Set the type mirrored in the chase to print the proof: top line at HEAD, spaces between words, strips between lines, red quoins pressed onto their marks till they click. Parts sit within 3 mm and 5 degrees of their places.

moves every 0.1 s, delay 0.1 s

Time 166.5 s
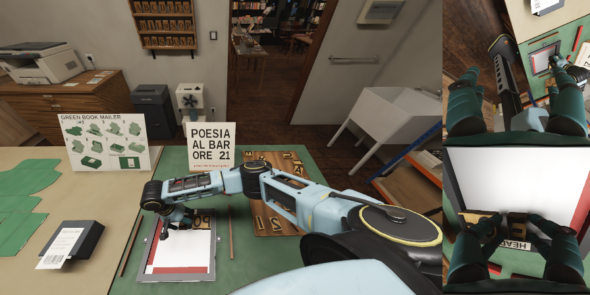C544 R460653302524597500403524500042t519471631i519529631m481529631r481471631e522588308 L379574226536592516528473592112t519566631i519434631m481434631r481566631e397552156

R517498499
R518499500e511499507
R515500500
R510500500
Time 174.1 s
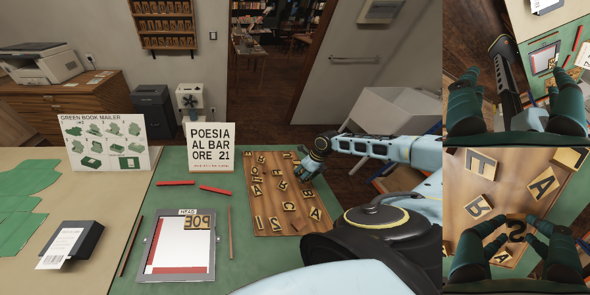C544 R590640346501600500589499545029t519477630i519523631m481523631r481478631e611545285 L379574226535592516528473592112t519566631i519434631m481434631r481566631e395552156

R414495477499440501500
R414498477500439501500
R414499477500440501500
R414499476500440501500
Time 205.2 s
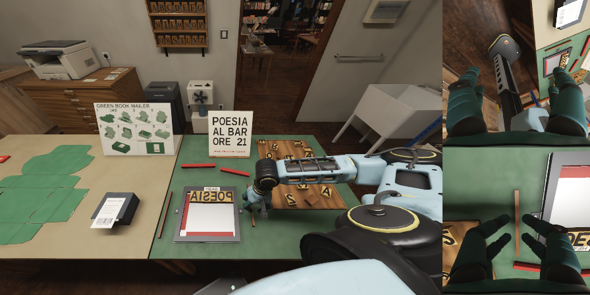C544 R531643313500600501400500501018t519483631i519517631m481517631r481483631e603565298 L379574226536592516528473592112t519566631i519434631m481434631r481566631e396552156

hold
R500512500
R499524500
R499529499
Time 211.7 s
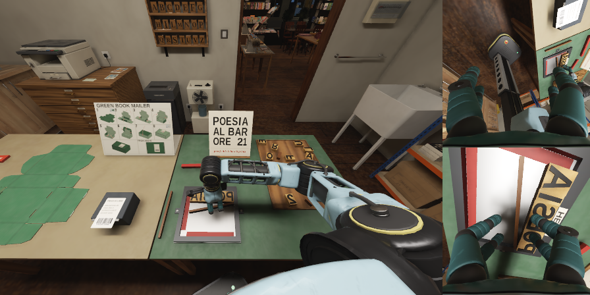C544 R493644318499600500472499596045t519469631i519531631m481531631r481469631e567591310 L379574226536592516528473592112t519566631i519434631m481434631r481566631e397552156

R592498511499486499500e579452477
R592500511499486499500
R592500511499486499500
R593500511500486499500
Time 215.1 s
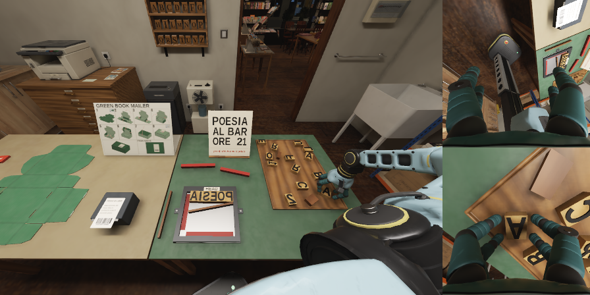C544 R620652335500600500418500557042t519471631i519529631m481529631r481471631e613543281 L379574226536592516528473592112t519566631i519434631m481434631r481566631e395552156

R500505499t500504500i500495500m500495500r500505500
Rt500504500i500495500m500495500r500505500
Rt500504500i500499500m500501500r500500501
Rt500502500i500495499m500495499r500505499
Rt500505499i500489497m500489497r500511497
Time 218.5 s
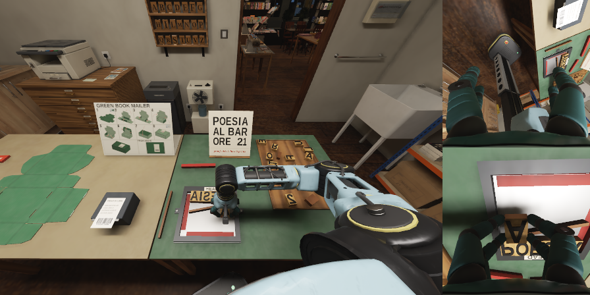C544 R502647310500600500400500501033t519475630i519524631m481525631r481476631e578588307 L379574226536592516528473592112t519566631i519434631m481434631r481566631e396552156

R501500499
hold
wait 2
R502500499
R503500499
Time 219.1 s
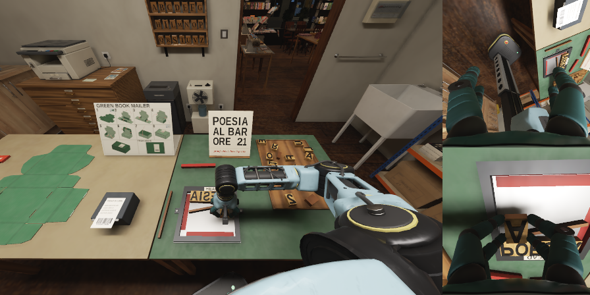C544 R501647310500600500400500501033t519475630i519524631m481525631r481476631e578589307 L379574226536592516528473592112t519566631i519434631m481434631r481566631e396552156

hold
hold
hold
R502507500
R502513500
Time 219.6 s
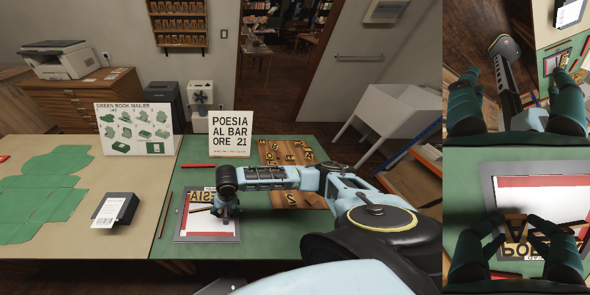C544 R502647310500600500400500501033t519475630i519524631m481525631r481476631e578588307 L379574226536592516528473592112t519566631i519434631m481434631r481566631e396552156

R502518500
R501517500
R501512503
R501507507
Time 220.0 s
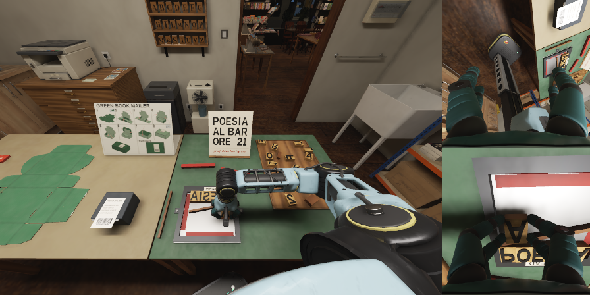C544 R502652310500600500400500501033t519475630i519524631m481525631r481476631e578590306 L379574226536592516528473592112t519566631i519434631m481434631r481566631e396552156

R502504510
R501502510501500500500
R501501509
R501500506
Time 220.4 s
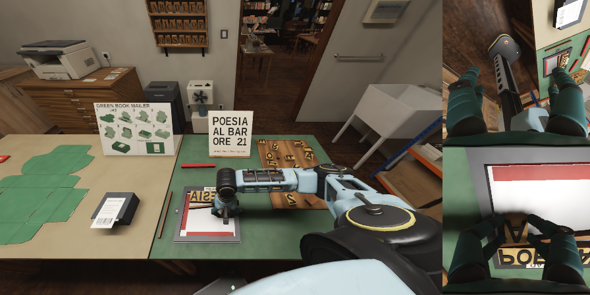C544 R502654313500600500400500501033t519475630i519524631m481525631r481476631e578590306 L379574226536592516528473592112t519566631i519434631m481434631r481566631e396552156

hold
R501500501t500506499i500490497m500489497r500511497
Rt500502499i500496499m500496499r500504499
Rt500499500i500501500m500501500r500499500
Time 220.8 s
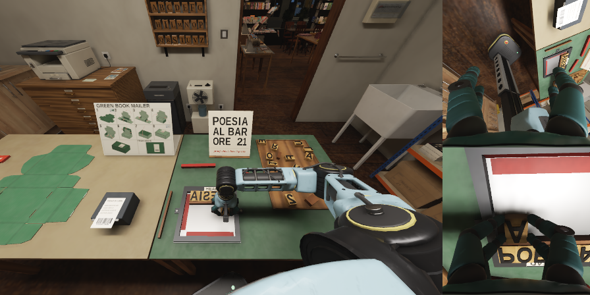C544 R502654315500600500400500501033t519475630i519524631m481525631r481476631e578590307 L379574226536592516528473592112t519566631i519434631m481434631r481566631e396552156

Rt500498500i500502500m500502500r500498500
R501500500500500499500t500499500i500501500m500501500r500499500
R500498500500500491500t500498500i500502500m500502500r500498500
R498496499500499483500t500495500i500505500m500505500r500494500
R498493499500499477500i500505500
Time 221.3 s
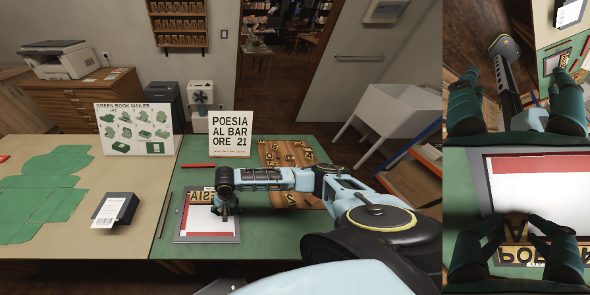C544 R502654315505600500400505501039t519472630i519527631m481528631r481473631e576590307 L379574226536592516528473592112t519566631i519434631m481434631r481566631e396552156

R499493499500500477500
R504494499500500483500i500503500m500502500
R510496499
R515498499
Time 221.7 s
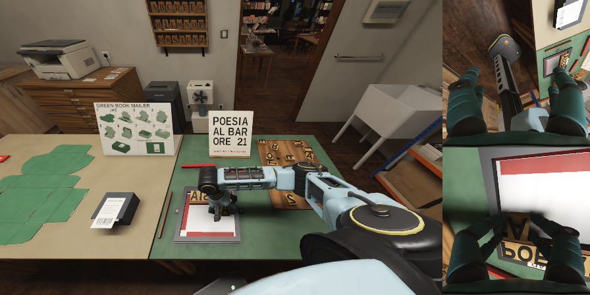C544 R503652314528596500404528501047t519468630i519532631m481531631r481468631e564592310 L379574226536592516528473592112t519566631i519434631m481434631r481566631e397552156

R517499500
R514500500
R510500500
hold
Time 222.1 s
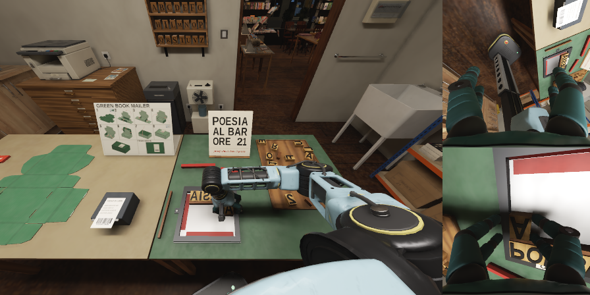C544 R507652315529596500404529501048t519468630i519532631m481532631r481468631e567592310 L379574226536592516528473592112t519566631i519434631m481434631r481566631e396552156

hold
hold
hold
R500500500
R497498500
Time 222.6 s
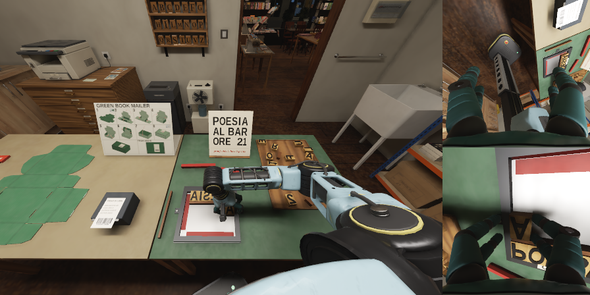C544 R508652315529596500404529501048t519468630i519533631m481532631r481468631e568591310 L379574226536592516528473592112t519566631i519434631m481434631r481566631e396552156

R496489500500500505500
R499480500500501509500t500504500i500494500m500495500r500505500
R508479502501503512500i500490500
R522483506502508512500i500495500r500505500
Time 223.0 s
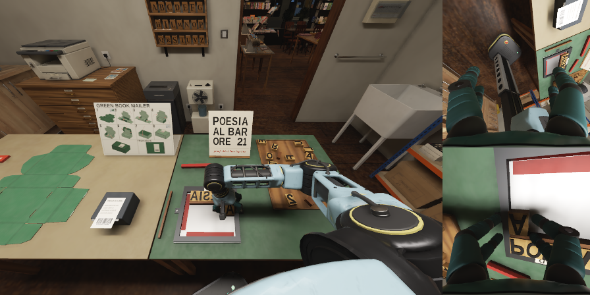C544 R507648315523597500403523501044t519470630i519530631m481530631r481470631e569591310 L379574226536592516528473592112t519566631i519434631m481434631r481566631e396552156

R544488513502516513500t500504500i500496500m500495500r500505500
R564490521502524514500i500497500m500495500r500505500
R578493525502529513500t500504500
R583496527502531511500t500500501i500499500m500499500r500501500
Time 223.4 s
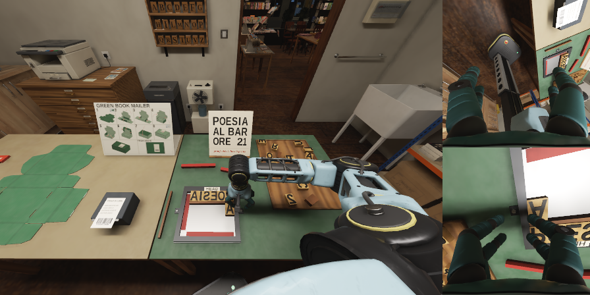C544 R520644319508600499402508520034t519474630i519524631m481525631r481475631e587583305 L379574226536592516528473592112t519566631i519434631m481434631r481566631e396552156

R584498528502531507500t500503500i500494499m500494499r500506499
R583499528501531503500t500502500i500499500m500499500r500501500
R583499528501531501500t500503499i500495499m500495499r500505499
R583499528500532500500t500501501i500502501m500501501r500499501
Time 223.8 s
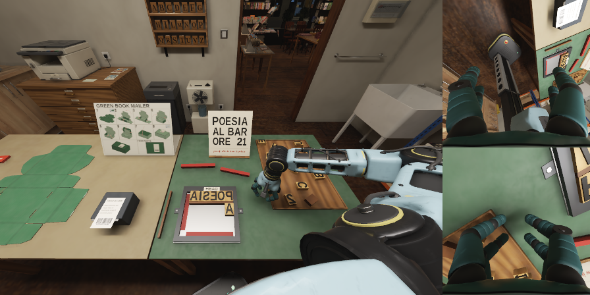C544 R547644329500600500415500553028t519477631i519521630m481522630r481479631e606561294 L379574226536592516528473592112t519566631i519434631m481434631r481566631e396552156

R583499528500532500500t500500501
R583499528500532499500e508473482
R583499528500531499500i500501500m500501500r500499500
R583499528500532499500
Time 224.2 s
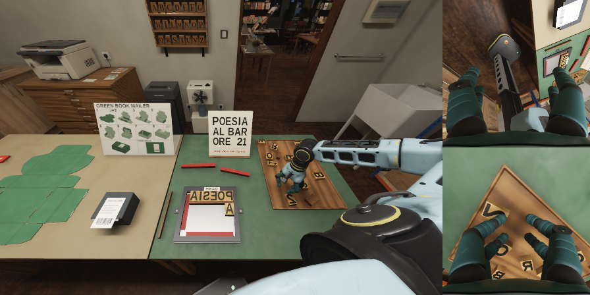C544 R574643338499600500440500580029t519477631i519522631m481522631r481478631e611547287 L379574226536592516528473592112t519566631i519434631m481434631r481566631e396552156

R583500527500531499500
R583500527501531499500
R582500527501531499500
R582501527501531499500
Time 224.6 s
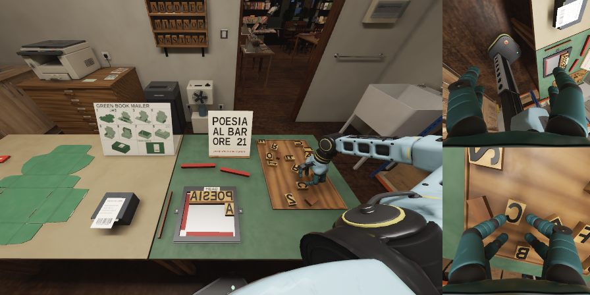C544 R602643347499600500473500596029t519477632i519522631m481523631r481478631e611545285 L379574226536592516528473592112t519566631i519434631m481434631r481566631e396552156

R579502526500531499500
R573503524500528499500
R557503519500522499500
R539503512500516499500
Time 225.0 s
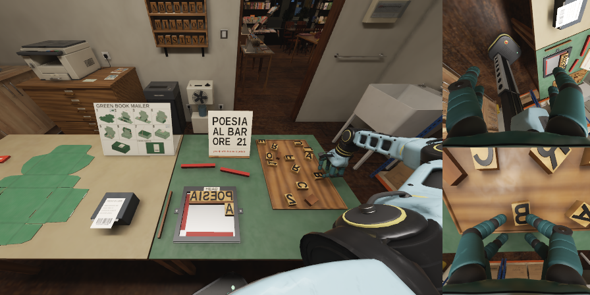C544 R628644356499600500507500600029t519477632i519522631m481523631r481478631e609554289 L379574226536592516528473592112t519566631i519434631m481434631r481566631e396552156

R520503506
hold
R502501500
hold
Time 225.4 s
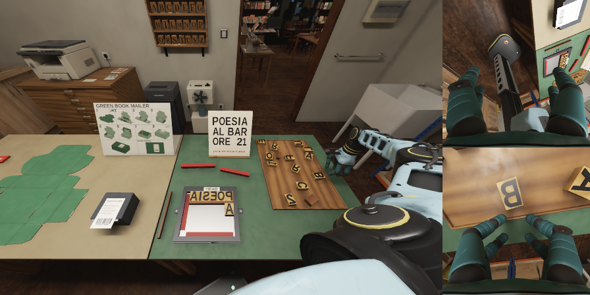C544 R635645358499600500517500599029t519477632i519522631m481523631r481478631e606561294 L379574226536592516528473592112t519566631i519434631m481434631r481566631e396552156

hold
hold
B501496503
B506486511
B512471522
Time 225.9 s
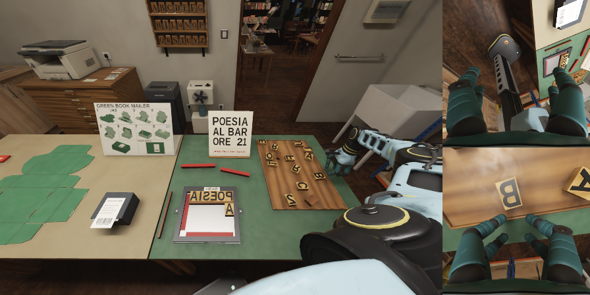C544 R636644359500600500517500599029t519477632i519522631m481523631r481478631e606561294 L379575226536592516528473592112t519566631i519434631m481434631r481566631e396552157

B518459532
B521451538
B522449540
B520454536
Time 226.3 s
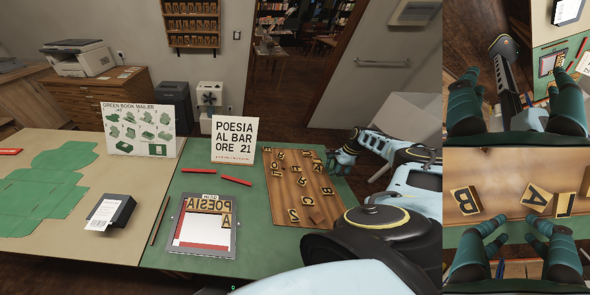C544 R636645359499600500517500599029t519477632i519522631m481523631r481478631e604562291 L379574226535592516528473592112t519566631i519434631m481434631r481566631e393552156

B515464528
B509479517
hold
hold
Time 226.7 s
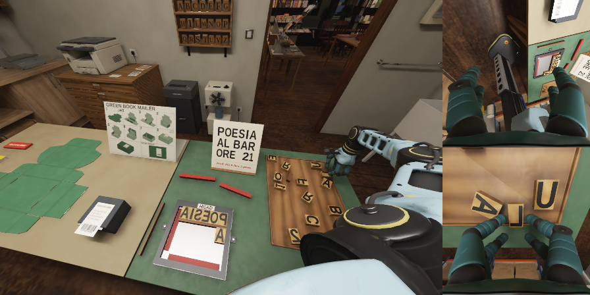C545 R634645358499600499517501599029t519477632i519522631m481523631r481478631e604561292 L378574225535592516528474592112t519566631i519434631m481434631r481566631e394552154

hold
hold
hold
hold
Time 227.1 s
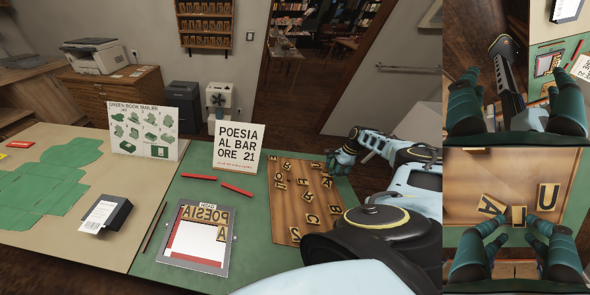C544 R636644359500600500517500599029t519477632i519522631m481523631r481478631e606561295 L379575226536592516528473592112t519566631i519434631m481434631r481566631e396552157

hold
hold
hold
R497503500t500501500i500499500m500499500
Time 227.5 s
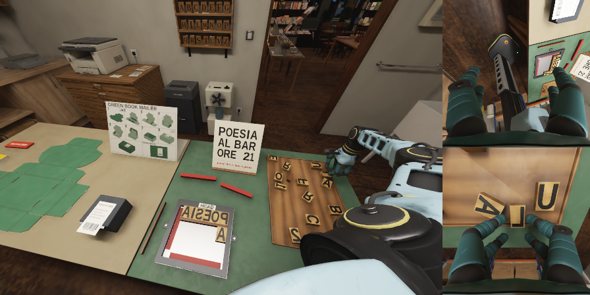C544 R635645359500600500517500599029t519477632i519522631m481523631r481478631e606561294 L379574226535592516528473592112t519566631i519434631m481434631r481566631e395552156

R497508502
R497511502
R498511501
R499511500
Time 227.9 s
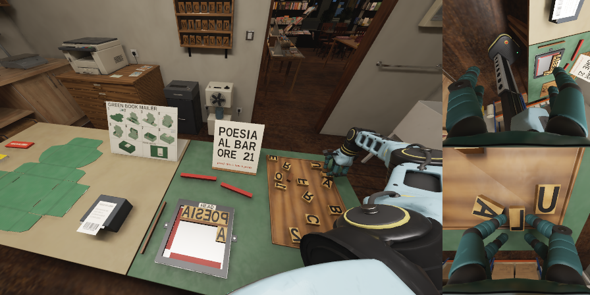C544 R635647359499600500517500599027t519478631i519522631m481522631r481478631e605563295 L379574226536592516528473592112t519566631i519434631m481434631r481566631e395552156

R500511499501500499500
R499509499
R500506499t500494500i500506500m500506500r500495500
R500502499500500500500t500488500i500512500m500512500r500489500
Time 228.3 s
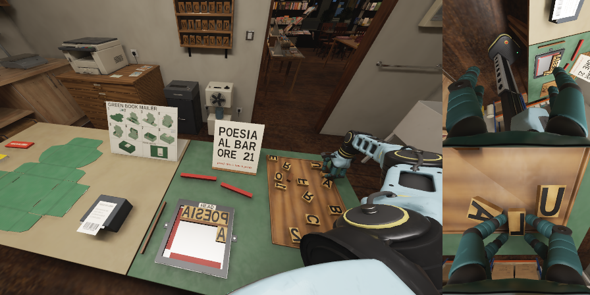C544 R635651359500600500517500599027t519478631i519522631m481522631r481478631e604565296 L379574226536592516528473592112t519566631i519434631m481434631r481566631e396552156

hold
R500500499t500491500
Rt500495499
Rt500496499
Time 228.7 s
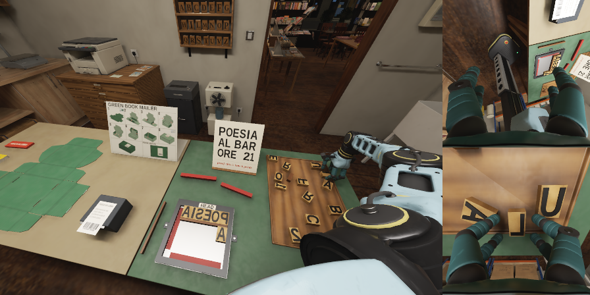C544 R635651359500600500517500599050t519466631i519533631m481533631r481468631e603566296 L379574226536592516528473592112t519566631i519434631m481434631r481566631e396552156

Rt500498499
Rt500501500
Rt500502501
Rt500502501
hold
Rt500501500
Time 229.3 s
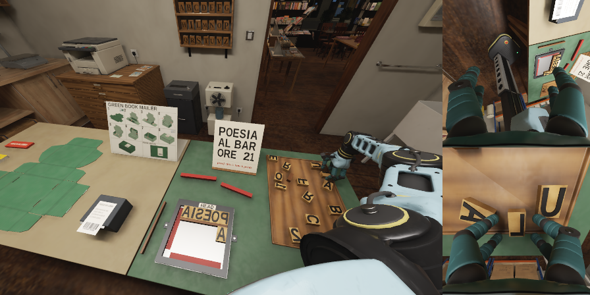C544 R635651359500600500517500599051t519466631i519533631m481533631r481467631e603566296 L379574226536592516528473592112t519566631i519434631m481434631r481566631e396552156

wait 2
Rt500501500
hold
Rt500505500i500495500m500495500r500505500
R500500499t500505500
Rt500505500i500495500m500495500r500505500
Rt500505500i500495500m500495500r500505500
R500500499t500503499m500496499r500505499
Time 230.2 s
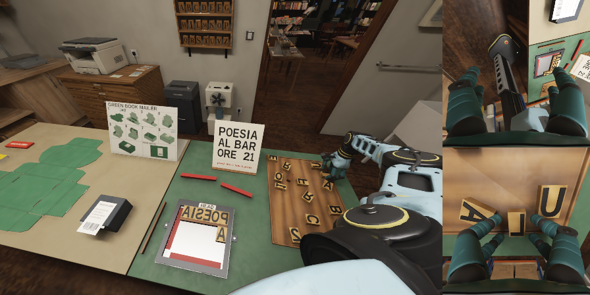C544 R635651359500600500517500599042t519471631i519529631m481529631r481471631e603566296 L379574226536592516528473592112t519566631i519434631m481434631r481566631e396552156

Rt500507498i500490498m500490498r500510498
Rt500502500i500498500m500497500r500503500
Rt500505500i500493499m500493499r500507499
Rt500498501i500503501m500503501r500496501
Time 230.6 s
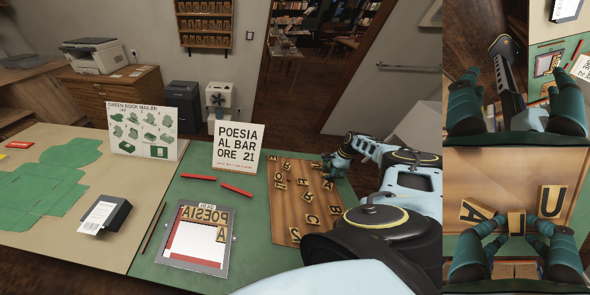C544 R635652359500600500517500599029t519477630i519522630m481522630r481478630e603566296 L379574226536592516528473592112t519566631i519434631m481434631r481566631e396552156

hold
hold
hold
R500500499t500499500
R500503499
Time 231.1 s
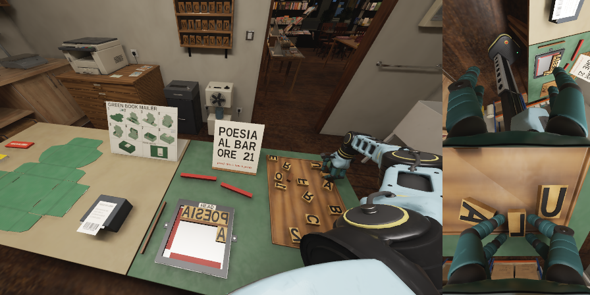C544 R635652359500600500517500599033t519475631i519525631m481525631r481475631e603566296 L379574226536592516528473592112t519566631i519434631m481434631r481566631e396552156

R500505499
R500506499
R500504499t500505500i500495500m500495500r500505500
hold
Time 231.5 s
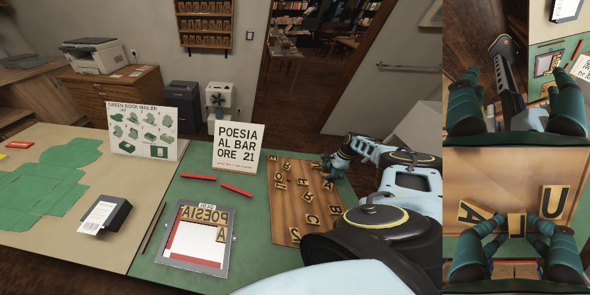C544 R635653359500600500517500599034t519475631i519525631m481525631r481475631e602567297 L379574226536592516528473592112t519566631i519434631m481434631r481566631e396552156

Rt500505500i500495500r500505500
R500500499t500501500i500499500m500499500r500501500
Rt500504499i500494498m500494498r500506498
Rt500507497i500488496m500488496r500512496
Rt500510497i500484495m500485495r500515495
Ri500485495
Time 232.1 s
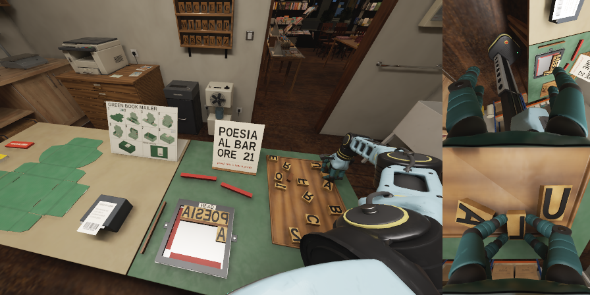C544 R635654359500600500517500599025t519479631i519521631m481521631r481479631e602568297 L379574226536592516528473592112t519566631i519434631m481434631r481566631e396552156

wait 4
R499499499
hold
hold
hold
R500493499
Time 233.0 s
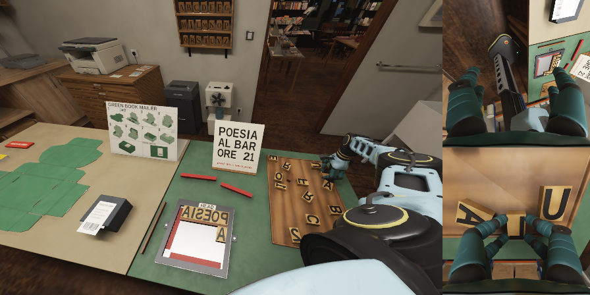C544 R634654359500600500517500599025t519480631i519521631m481521631r481479631e602568297 L379574226536592516528473592112t519566631i519434631m481434631r481566631e396552156

R500487499
R500478499
R499473498500499500500
R492473496500493500500
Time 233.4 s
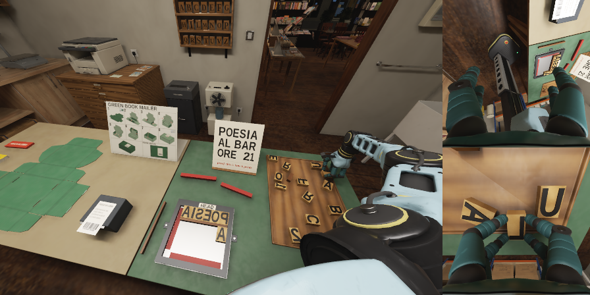C544 R634650359500600500517500599025t519480631i519521631m481521631r481479631e604565296 L379574226536592516528473592112t519566631i519434631m481434631r481566631e396552156

R482477492500485500500
R464480484500470500500
R447482476500455500500
R434487470499445501500
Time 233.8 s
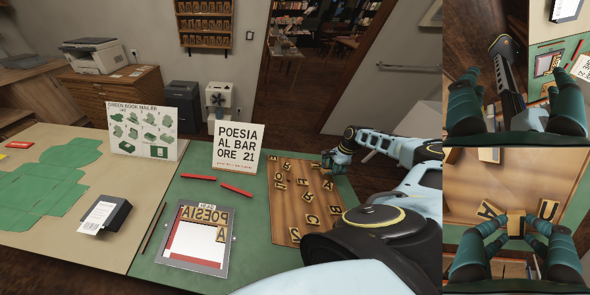C544 R627642357501600501496499600025t519480631i519521631m481521631r481479631e608556291 L379574226535592516528473592112t519566631i519434631m481434631r481566631e395552156

R428493467499440501500
R427498467499439502500
R428499468499439501500
R428500468499439501500
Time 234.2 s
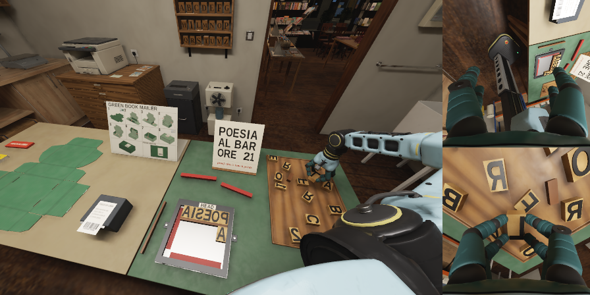C544 R605640347501600501435500576025t519480631i519521631m481521631r481479631e611543284 L379574226536592516528473592112t519566631i519434631m481434631r481566631e396552156

R428500468499439501500
R428500468499439501500
R428500469499439501500
R428500469499439501500
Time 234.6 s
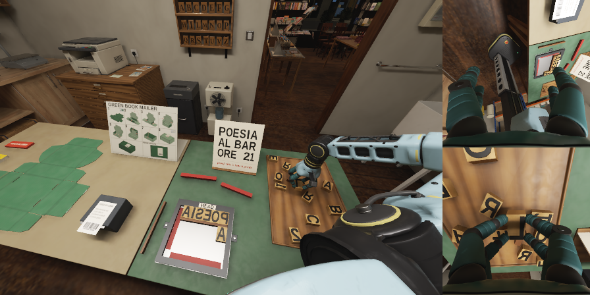C544 R581640337501600501401501517025t519480631i519521631m481521631r481479631e611539283 L379574226535592516528473592112t519566631i519434631m481434631r481566631e396552156

R428500469499439501500
R428500469499439501500
R429500469499439501500
R429500470499440501500
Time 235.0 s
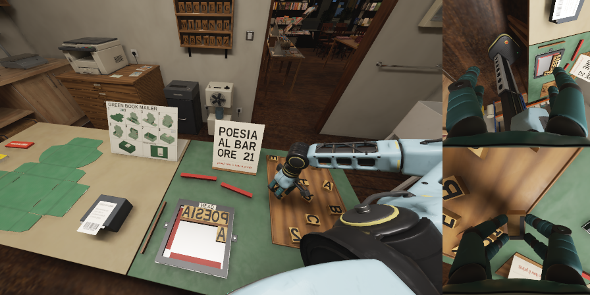C544 R557640327501600500414501449025t519480631i519521631m481521631r481479631e611545287 L379574226536592516528473592112t519566631i519434631m481434631r481566631e396552156

R429500469500440500500
R429499470500440500500e473560528
R429499470500440501500
R429499470500440501500
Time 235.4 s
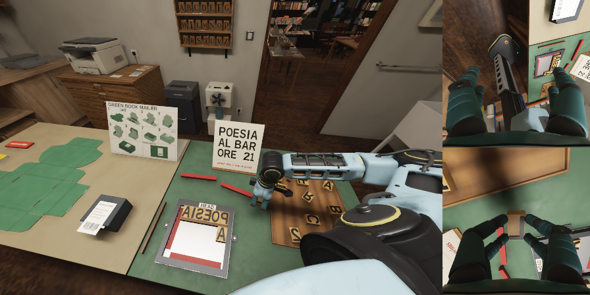C544 R533640317501600500467500406025t519480631i519521631m481521631r481479631e605563294 L379574226535592516528473592112t519566631i519434631m481434631r481566631e396552156

R429500469500440501500
R430500469500440501500
R430500469500440501500
R430499468500440501500
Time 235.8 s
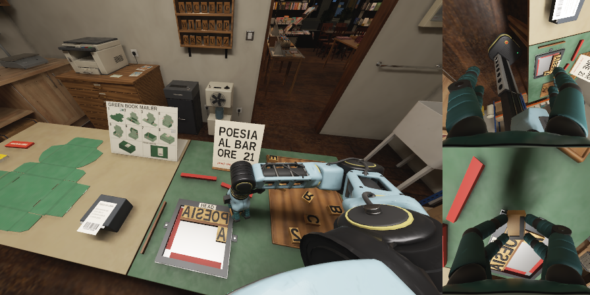C544 R510640307500600500535500406025t519480631i519521631m481521631r481479631e589582304 L379574226535592516528473592112t519566631i519434631m481434631r481566631e396552156

R430499469500440501500
R432499470500442501500
R438499472500446501500
R451499477501457501500
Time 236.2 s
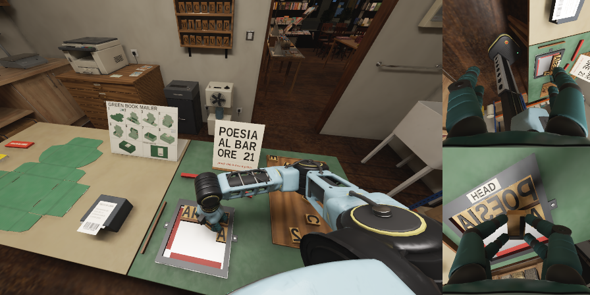C544 R487640297501600500586499450025t519480631i519521631m481521631r481479631e564591311 L379574226536592516528473592112t519566631i519434631m481434631r481566631e396552156

R467499484500470501500
R483499491500484501500
R494500496500493501500
hold
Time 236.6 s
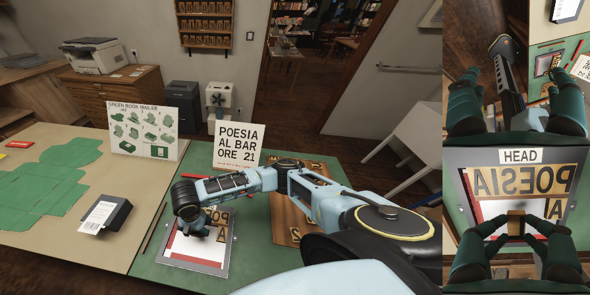C544 R475640292501600500598499482025t519480631i519521631m481521631r481479631e549592313 L379575226536592516528473592112t519566631i519434631m481434631r481566631e397552156

hold
hold
hold
hold
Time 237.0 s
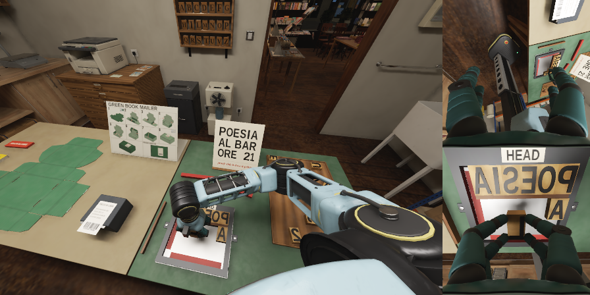C544 R475640292500600500598500483025t519480631i519521631m481521631r481479631e548592313 L379574226536592516528473592112t519566631i519434631m481434631r481566631e396552156

R502499500
hold
hold
R502500500
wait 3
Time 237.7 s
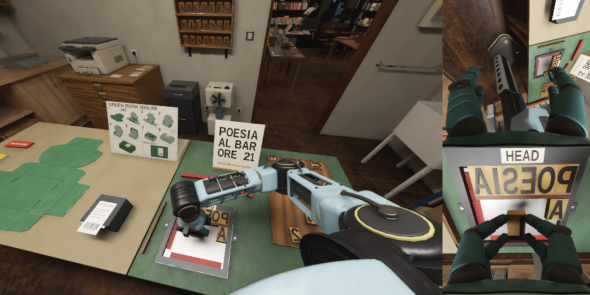C544 R475640292500600500598500482025t519480631i519521631m481521631r481479631e549591313 L379574226536592516528473592112t519566631i519434631m481434631r481566631e396552156

R509503499
R517507499500499500500
R525515499
R527521500
R521524499
